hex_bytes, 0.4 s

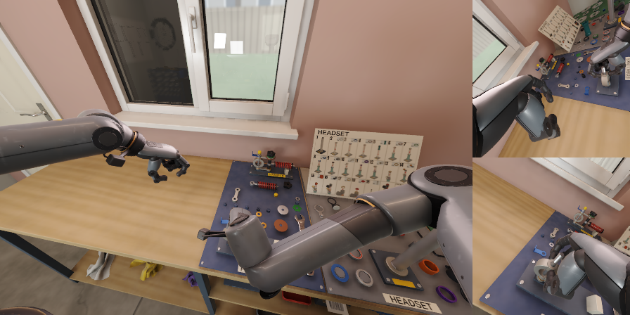R -14 491 275, -19 98 5, 16 -2 99, 9, tips 17 28 107, 25 63 109, 6 45 63, -14 43 57. L -200 336 367, 1 100 0, -79 1 -62, 13, tips 17 -25 108, 26 -67 109, 6 -44 75, -13 -40 67. Base. Camera 569, 0 58 81, 100 0 0

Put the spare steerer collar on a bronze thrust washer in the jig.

800800800800800800D327FE7CF80080F84F7F680080084E7FF7F2840800800800800800800DC5800800800800800800800800800800800800800800800
